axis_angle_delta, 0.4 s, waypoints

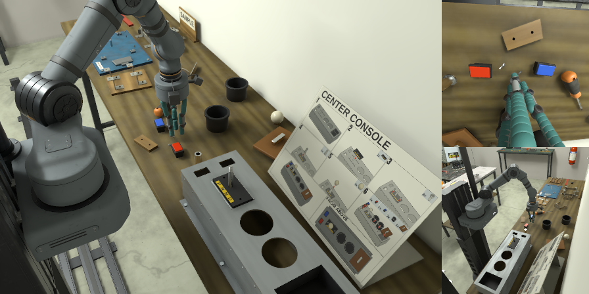R 410 332 33, 0 0 -100, -70 72 0, 22. Base. Camera 76 -640 831, 35 67 -65, 89 -46 -1

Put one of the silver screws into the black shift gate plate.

position: -0.4 -0.2 -2.1; rotation: -0.44 0.23 0.87 1.0
base: 0.0 0.0 0.0
